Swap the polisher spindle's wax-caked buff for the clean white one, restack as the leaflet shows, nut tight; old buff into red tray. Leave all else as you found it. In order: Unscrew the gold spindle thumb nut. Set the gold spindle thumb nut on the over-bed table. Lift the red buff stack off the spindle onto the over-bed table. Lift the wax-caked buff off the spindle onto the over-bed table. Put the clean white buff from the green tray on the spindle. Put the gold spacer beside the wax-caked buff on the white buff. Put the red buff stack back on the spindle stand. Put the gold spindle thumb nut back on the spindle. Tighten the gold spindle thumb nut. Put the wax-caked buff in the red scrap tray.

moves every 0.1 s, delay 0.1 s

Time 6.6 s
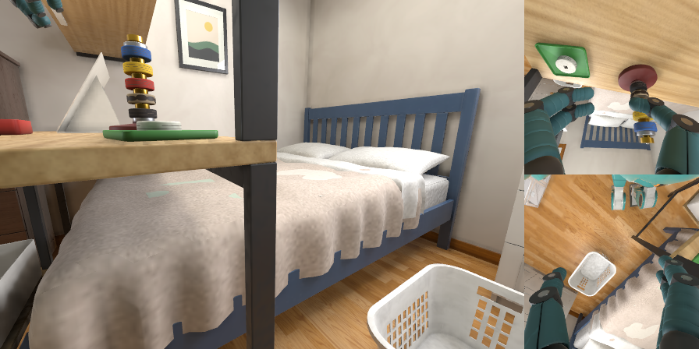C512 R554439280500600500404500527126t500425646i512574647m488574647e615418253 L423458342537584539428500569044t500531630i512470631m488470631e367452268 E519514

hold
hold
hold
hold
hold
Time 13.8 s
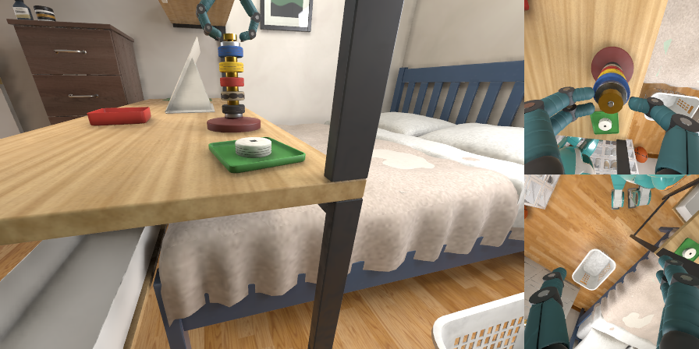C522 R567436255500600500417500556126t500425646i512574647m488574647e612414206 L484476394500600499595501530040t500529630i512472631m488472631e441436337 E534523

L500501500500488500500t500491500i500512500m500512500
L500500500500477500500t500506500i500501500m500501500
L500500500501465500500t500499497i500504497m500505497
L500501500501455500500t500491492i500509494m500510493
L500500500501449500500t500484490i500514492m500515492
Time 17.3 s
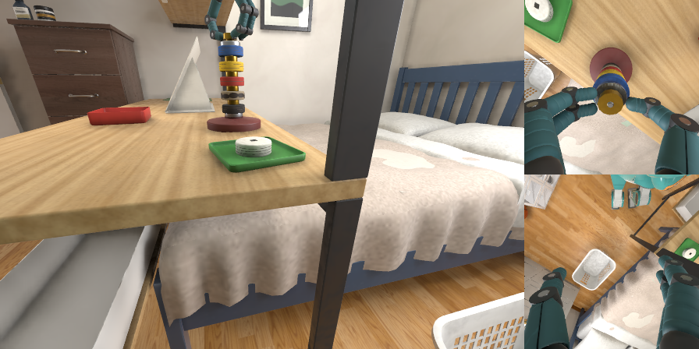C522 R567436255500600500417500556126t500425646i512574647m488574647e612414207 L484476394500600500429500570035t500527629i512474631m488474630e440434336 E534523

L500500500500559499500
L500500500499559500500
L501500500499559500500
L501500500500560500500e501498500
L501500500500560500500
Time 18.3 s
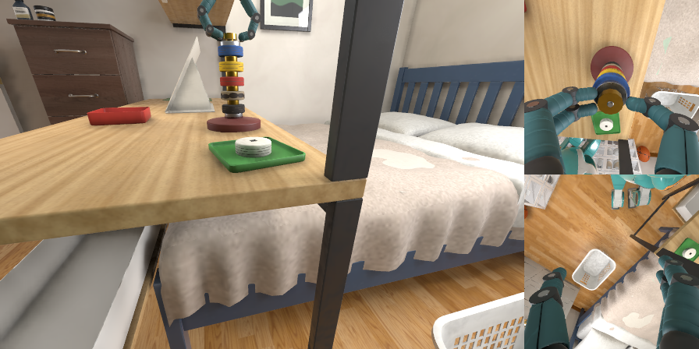C523 R566437254500600500416500555126t500425646i512574647m488574647e612415207 L481477392500600499598500518035t500527630i512474631m488474630e438438334 E534523

L500500499500560500500
L500500499499559500500
L499500500499559500500e499499499
L500500500499559499500
L499499500499559499500
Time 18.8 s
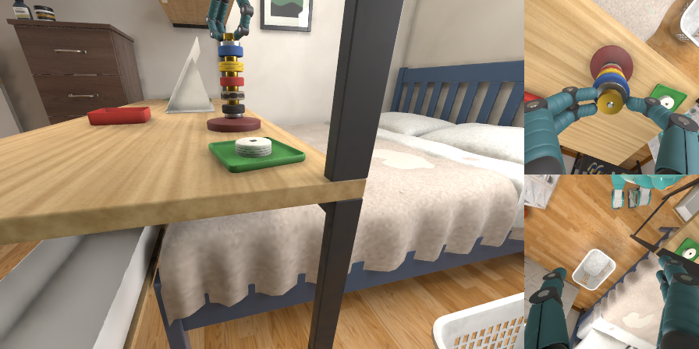C523 R566437254500600500416500555126t500425646i512574647m488574647e612415207 L481477392499600500561500420035t500527630i512474631m488474630e438439334 E534523

L499500500500560500500
L499500500500559500500
L500500500499553500500
L499500500499544500500
L500500500500526500500
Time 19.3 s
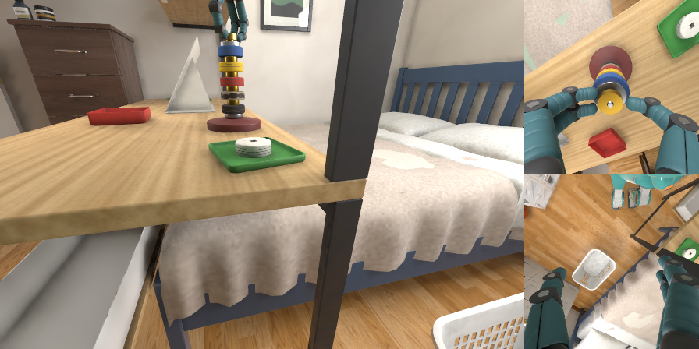C522 R567436255500600500417500556126t500425646i512574647m488574647e612414206 L484476394499600500461500408035t500527630i512474631m488474630e440439337 E534523

L500500500500509500500
hold
hold
L500501500500497500500t500496500i500504500m500504501
L500501500500492500500t500488500i500512500m500512501
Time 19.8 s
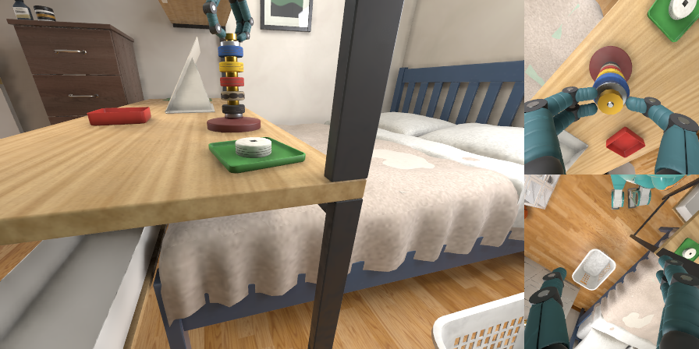C522 R567436255500600500417500556126t500425646i512574647m488574647e612414206 L484476394500600500448500415035t500527630i512474631m488474630e440439337 E534523

L500501500500479500500t500499500i500501500m500501500e499497498
L500500500500466500500t500497498i500503498m500502498
L500500500501453500500t500494495i500504496m500504496
L501500500501445500500t500492496i500506497m500506497
L501500500501441500500t500495497i500504498m500504498
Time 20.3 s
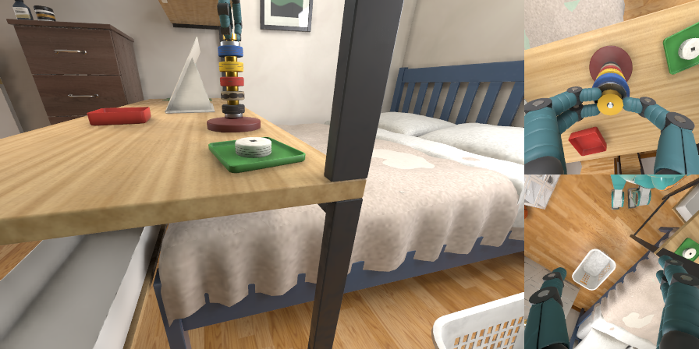C522 R567436255500600500417500556126t500425646i512574647m488574647e612414206 L484476394500600500504500400024t500521629i512480630m488479630e440438337 E534523

L501499501500441500500t500494498i500506499m500505499
L500499501500441500500m500506499e502496499
L500499501501440500500t500493497i500506498m500506498
L500500500501440501500t500492497i500507498m500507498
L500500501500441501500i500507497
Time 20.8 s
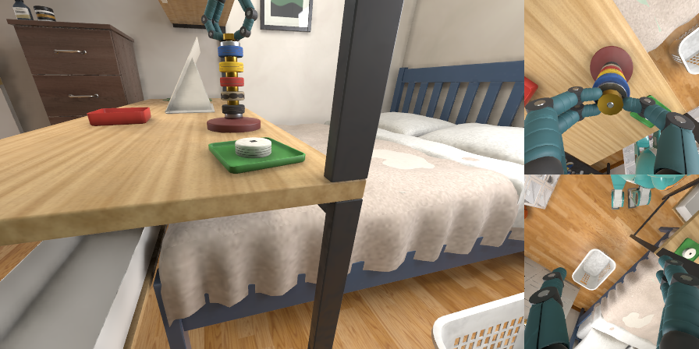C522 R567436255500600500417500556126t500425646i512574647m488574647e612414206 L484476394500600500591500458023t500521629i512480630m488480630e440437337 E534523

L500500501500441500500t500491496
L500500501501440500500i500507497m500507497
L500500500501440501500i500508497m500508497e500496498
L499500500500441501500t500491496
L499500500500441500500t500490495i500509496m500508496
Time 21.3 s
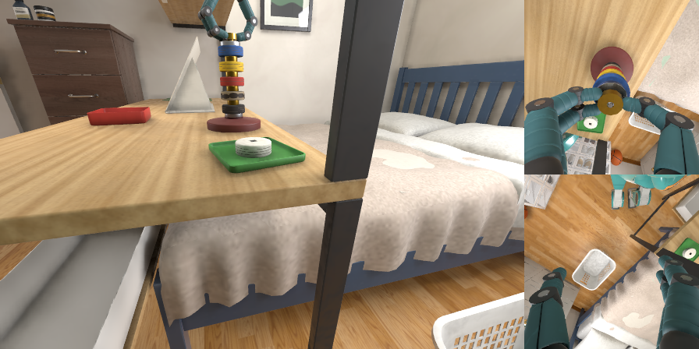C523 R566437254500600500416500555126t500425646i512574647m488574647e612415207 L481477392500600500577500563023t500521629i512481630m488480630e438437334 E534523

L499500500501441500500
L499500500501441501500
L499500500500441501500
L499500500500440500500e500495498
L499500500501440500500
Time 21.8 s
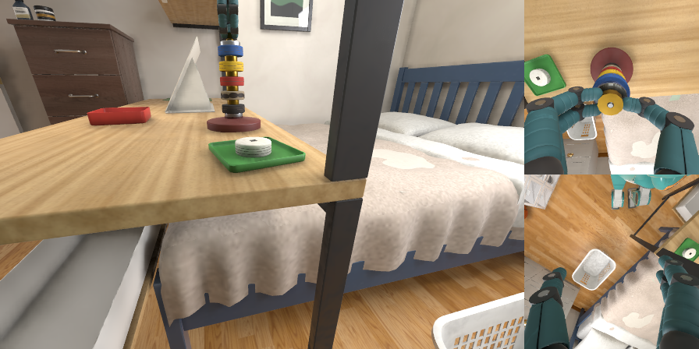C522 R567436255500600500417500556126t500425646i512574647m488574647e612414206 L484476395500600499481501598022t500520629i512481630m488481630e441436337 E534523

L499499499501441501500
L499500499501441500500
L500500499501440500500
L500499499500440500500
L500500499500441500500
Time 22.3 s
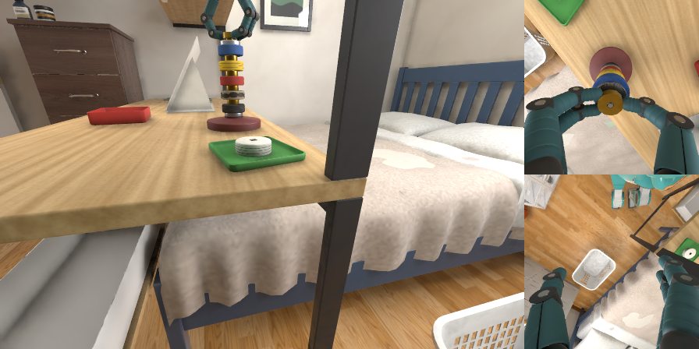C522 R567435255500600500417500556126t500425646i512574647m488574647e612414207 L484475394500600501404500527023t500520629i512481630m488481630e440434336 E534523

L500500499500443500500
L500499499500451500500e500495498
L500500500500462501500
L500500500501479501500
L500500500501493500500
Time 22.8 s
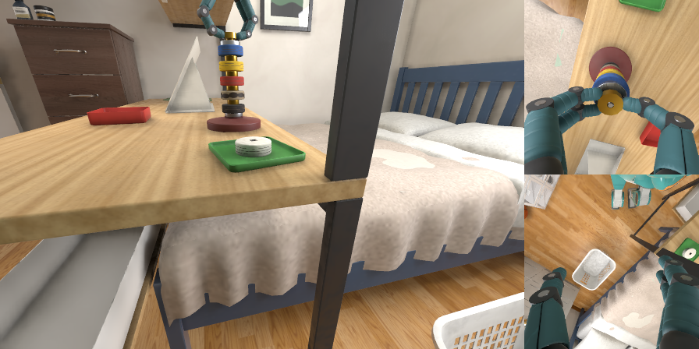C523 R566437254500600500416500555126t500425646i512574647m488574647e612415207 L480477392500600500418500443022t500520629i512481630m488481630e438434333 E534523

hold
hold
L500500500500502500500t500495498i500505498m500504499
L500500500500506500500t500501500i500501500m500501500
L500500500499516500500t500502500i500499500m500499500
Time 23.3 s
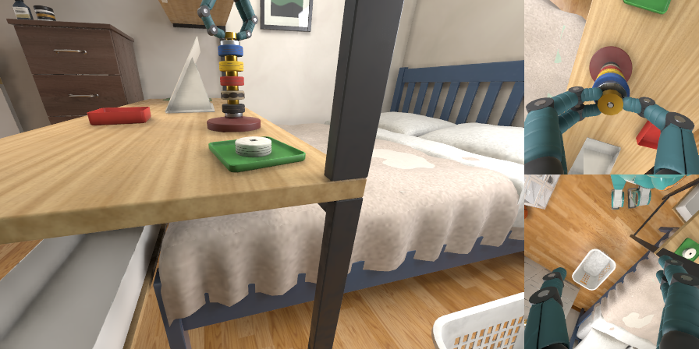C522 R567436255500600500417500556126t500425646i512574647m488574647e612414206 L484476394500600501417501444023t500521629i512481630m488480630e440432335 E534523

L499500500499528500500t500502500i500497500m500497500
L499500500500543500500t500503500i500496500m500496500
L500500500500553500500t500503500i500496500m500496500
L500500501499558500500
L501500501499559500500
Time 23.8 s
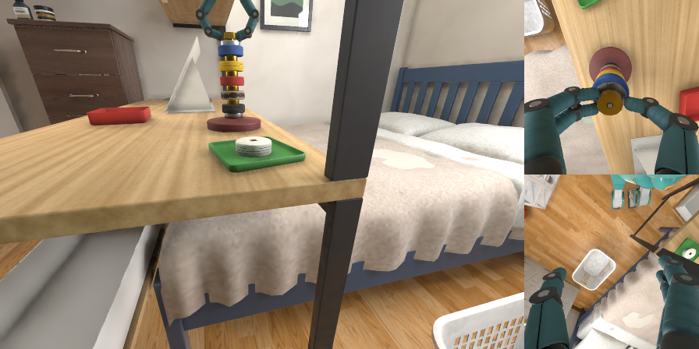C522 R567436255500600500417500556126t500425646i512574647m488574647e612414207 L484476394500600500401500512032t500525629i512476631m488476630e440433336 E534523

L500500501500559499500t500501500i500499500e500500501
L500500501500560499500
L500500500499560500500
L501500500499559500500m500499500
L502500500500559500500
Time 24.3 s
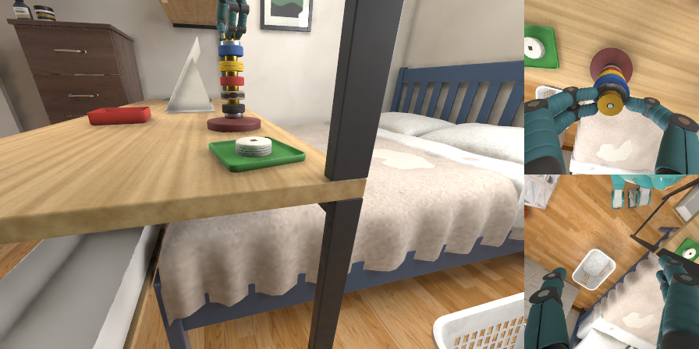C522 R567436255500600500417500556126t500425646i512574647m488574647e612414207 L484476395500600500466500594034t500526629i512475631m488475630e440435336 E534523

L501500500500559500500
L500500500499559500500
L501500500499560499500e501499500
L501500500500560499500
L501500499500559500500
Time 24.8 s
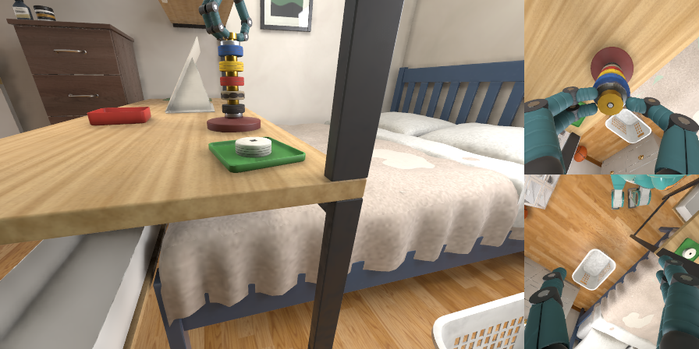C523 R566437254500600500416500555126t500425646i512574647m488574647e612415207 L481477393500600500567500574034t500526629i512475631m488474630e439437334 E534523

L500500499499559500500
L500500500499559500500
L500500500500559500500
L500500499500560499500
L499500499499560499500
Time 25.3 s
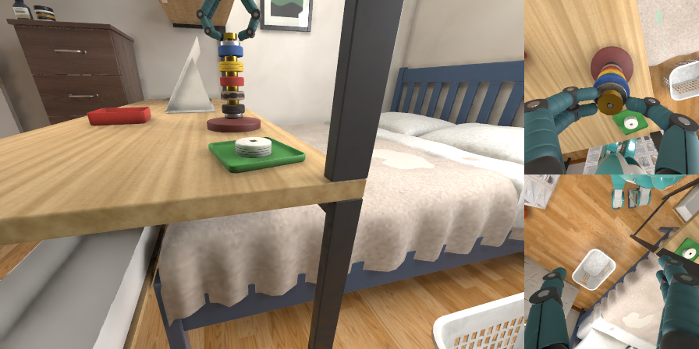C523 R566437254500600500416500555126t500425646i512574647m488574647e612415207 L481477392500600500597500474034t500526629i512475631m488474630e438438334 E534523

L499500499499559500500e499499499
L500500500499559500500
L500500500500559500500
L499500500500559500500
L499500500499558500500
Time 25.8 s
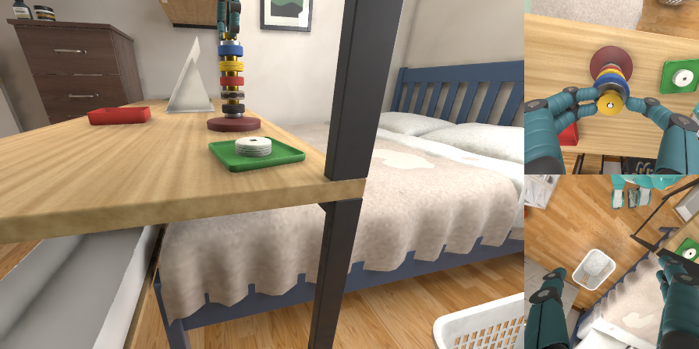C522 R567436255500600500417500556126t500425646i512574647m488574647e612414206 L484476394500600501519501402034t500526629i512475631m488474630e440438337 E534523

L499500500499553500500
L500500500499544499500
L500500500500526499500
L500500500500509500500
hold
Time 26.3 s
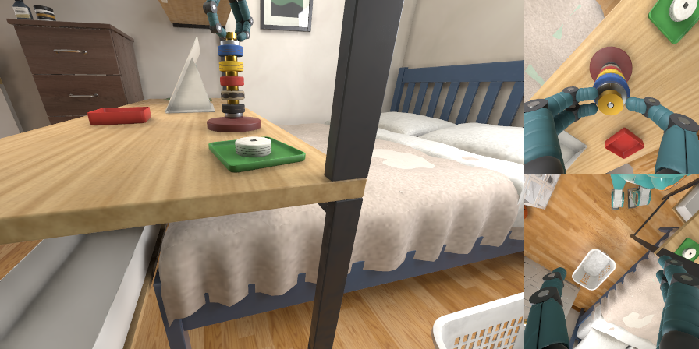C522 R567436255500600500417500556126t500425646i512574647m488574647e612414206 L484475394500600501448501415034t500526629i512475631m488474630e440439337 E534523

hold
L500500500500497500500t500496500i500504500m500504500
L500500500500492500500t500489500i500511500m500512500
L500500500500480500500t500498499i500502499m500502499e500497499
L500500500500466500500t500503500i500501500m500502500
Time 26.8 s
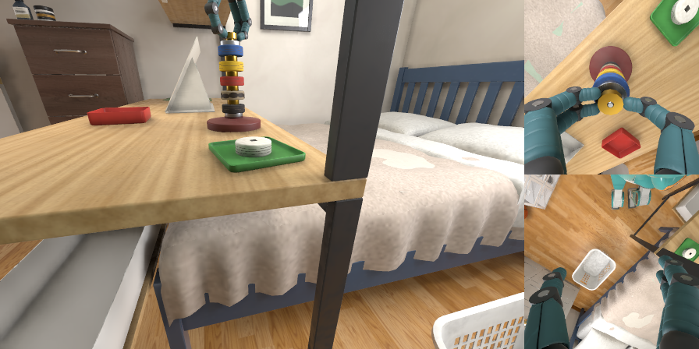C522 R567436255500600500417500556126t500425646i512574647m488574647e612414206 L484475394500600500455500411025t500521630i512480631m488479631e440439338 E534523

L501500500501453500500t500499498i500503498m500502498
L501500500501445500500t500493497i500507497m500507498
L500500500500442500500t500489495i500510496m500509496
L500500500500441500500t500491496i500508497e502497500
L500499500501440501500t500491496i500509497m500509497
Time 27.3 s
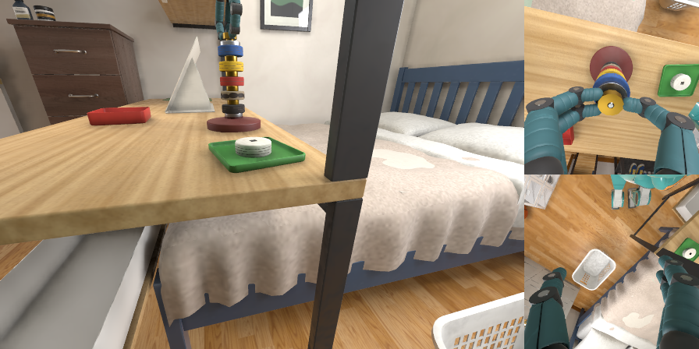C523 R566437254500600500416500555126t500425646i512574647m488574647e612415207 L481477392500600500547500412023t500521628i512482630m488481630e438439335 E534523

L500499500501440501500
L500499500501441500500t500491496
L500500500500441500500
L500500500500440500500e502497500
L500500500501440501500
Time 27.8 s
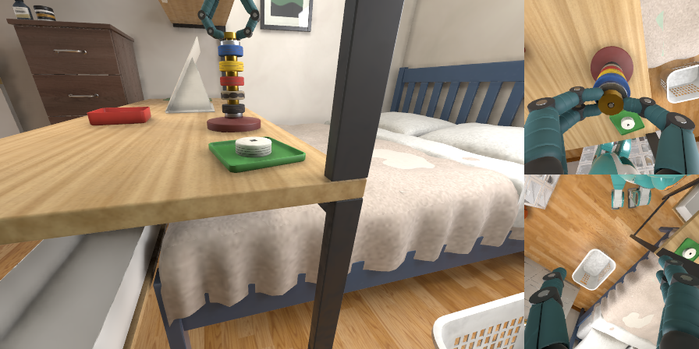C523 R566437254500600500416500555126t500425646i512574647m488574647e612415207 L481477392500600499600500502022t500521629i512482630m488481630e438438334 E534523

L500499500501441501500
L500500501501441500500
L500500501501441500500e500496499
L500500500501441500500
L500500500500440500500
